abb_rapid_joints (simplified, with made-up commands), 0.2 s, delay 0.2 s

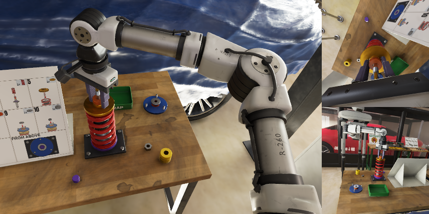R joints 31 105 -91 86 105 -90 108, 795 123 969, 0 1 -100, 80 59 1, 34. Torso joints 607. Camera 320 185 1446, 60 -34 -73, -40 -91 10
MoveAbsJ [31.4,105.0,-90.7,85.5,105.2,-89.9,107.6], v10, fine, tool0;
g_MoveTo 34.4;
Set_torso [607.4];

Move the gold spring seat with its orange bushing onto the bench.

MoveAbsJ [30.7,109.4,-87.7,81.9,109.2,-94.3,105.9], v200, fine, tool0;
g_MoveTo 19.8;
